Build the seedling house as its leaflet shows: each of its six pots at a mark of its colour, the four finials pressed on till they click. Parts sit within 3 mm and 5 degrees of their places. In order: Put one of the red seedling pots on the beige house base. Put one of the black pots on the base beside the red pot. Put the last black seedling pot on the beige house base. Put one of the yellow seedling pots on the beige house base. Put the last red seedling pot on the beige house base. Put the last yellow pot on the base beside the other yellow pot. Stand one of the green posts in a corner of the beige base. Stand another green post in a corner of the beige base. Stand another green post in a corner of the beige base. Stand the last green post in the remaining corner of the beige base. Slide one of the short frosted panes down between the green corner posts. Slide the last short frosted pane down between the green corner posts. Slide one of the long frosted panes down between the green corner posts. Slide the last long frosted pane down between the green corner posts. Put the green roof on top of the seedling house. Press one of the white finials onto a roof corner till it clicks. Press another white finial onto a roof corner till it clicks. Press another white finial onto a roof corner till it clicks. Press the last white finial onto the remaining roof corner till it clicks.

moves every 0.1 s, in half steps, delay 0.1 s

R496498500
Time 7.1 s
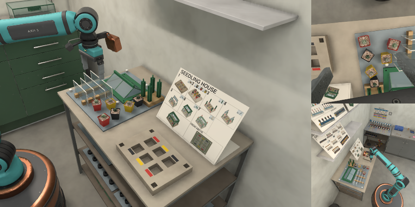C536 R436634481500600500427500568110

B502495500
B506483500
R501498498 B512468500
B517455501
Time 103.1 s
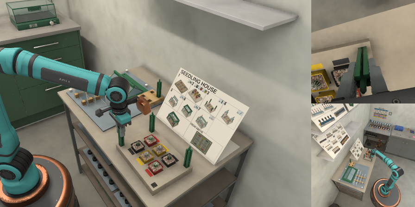C536 R468688444500600500440500580019

hold
hold
hold
hold
R497498501499500502514
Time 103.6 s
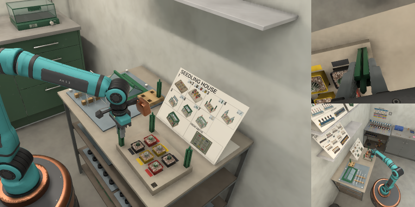C536 R468690444500600500440500580019

hold
hold
hold
hold
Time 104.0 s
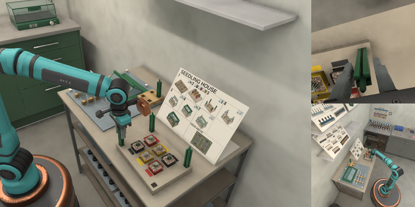C536 R468690444499600500440500580033

hold
R496478499
R496454499
R496418499
R499392504
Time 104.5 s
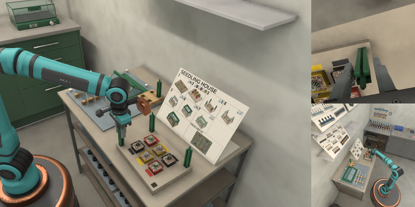C536 R468687444499600500440500580033

R509386527
R522396555
R536428591500498500500
R546456614
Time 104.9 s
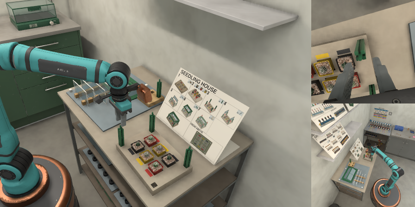C536 R470671447500600500440500580033

R551480629500496500500
R552490633
R553496636
R553498636503496499500
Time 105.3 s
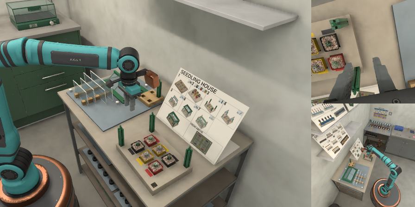C536 R478665466499600499439500579033

R555500637
R555500637503496499500
R555498637
R555498637500498500500
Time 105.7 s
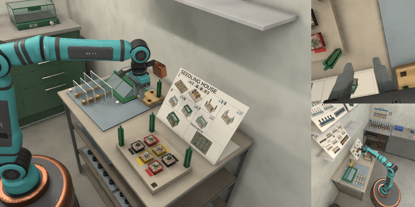C536 R487665488500600500437500578033

R553498636500496500500
R553498636
R553498636503496499500
R554500634
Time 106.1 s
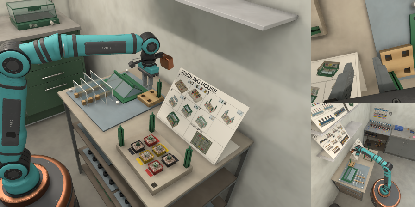C536 R496665510499600499436500577033

R554502634503498499500
R552508631
R547518619500498500500
R539528599
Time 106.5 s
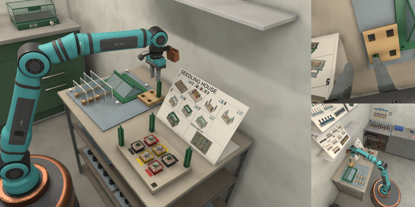C536 R505666531500600500435500576033

R524534567500498500500
R512534537
R503522514
R499512504
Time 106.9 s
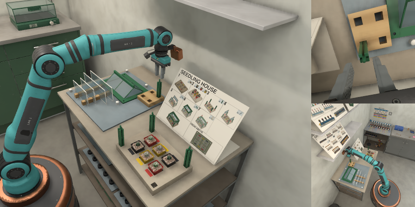C536 R511671544499600499434500575033

hold
hold
hold
hold
R498506499501500498503
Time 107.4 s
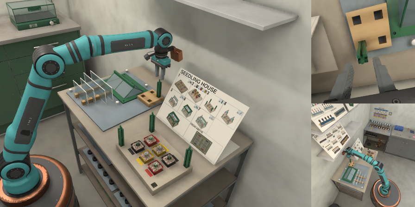C536 R511673545500600500434500575033

R498518499
R498526499
R498530499500498500500
R498532499
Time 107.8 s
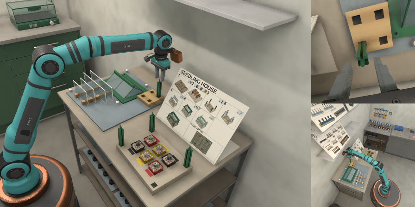C536 R511676545500600500434500575036

R496532499
R496532500
R497530501
R497532501
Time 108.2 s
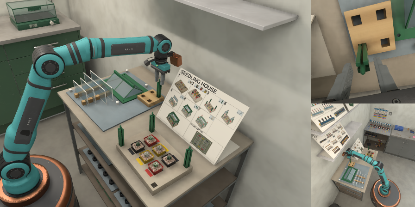C536 R511682545500600500434500575036

R498532499
R498530499
R496528499
R496520499
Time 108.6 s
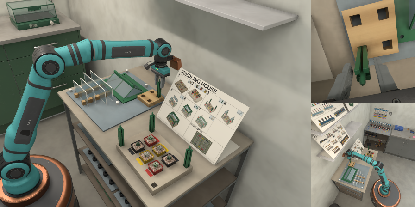C536 R511687545500600500434500575036

hold
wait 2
R497496501
hold
R497496501500500500463
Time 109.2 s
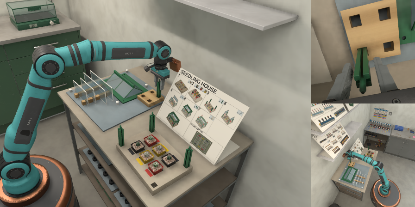C536 R511690545500600500434500575036

hold
hold
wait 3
R498478499
R497458497
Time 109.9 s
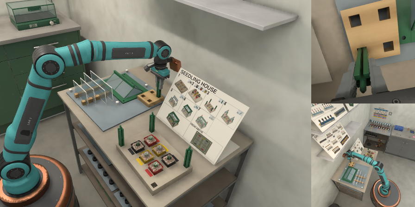C536 R511689545500600500434500575019

R490430481
R481416461
R468424428500502500500
R458442398
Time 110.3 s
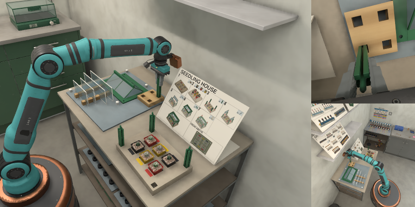C536 R510682543500600500434500575020

R452464379
R449478371500502500500
R446484368
R446488368498502499500
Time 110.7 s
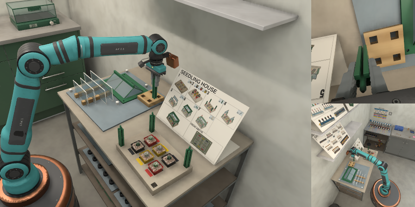C536 R503674525500600501434499575019

R446488366498502499500
R446488368
R446488368500502500500
R446488368
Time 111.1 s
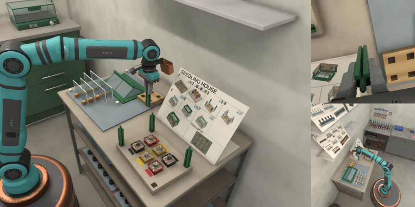C536 R495673504500600500435500576019

R451488365500504500500
R458488364
R470488360
R483488361497502501500
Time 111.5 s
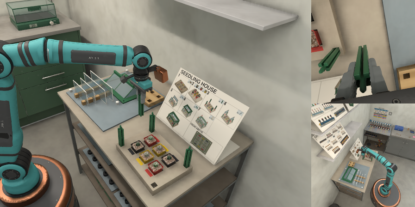C536 R487672482500600501436499577019

R496488359
R509488360498502499500
R521486360498502499500
R532486360
